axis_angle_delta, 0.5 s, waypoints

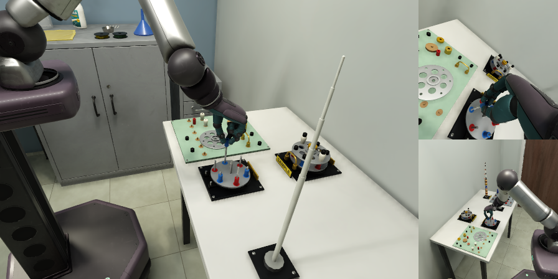R 477 -301 102, 0 0 -100, 98 -21 0, 4, tips 13 36 124, 24 55 126, 6 56 126, -10 42 59, -22 40 53. Base. Camera 151 -760 486, 42 71 -57, 87 -48 4

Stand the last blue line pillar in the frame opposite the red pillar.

position: 0.0 -0.1 -1.1; rotation: -0.90 0.03 -0.43 0.1; gripper: 0.0; thumb: 0.1 0.6 -0.2; index: -0.1 -0.3 -0.1; middle: 0.0 -0.4 -0.1; ring: 0.0 -0.1 0.1; little: 0.0 0.0 0.0
base: 0.0 0.0 0.0
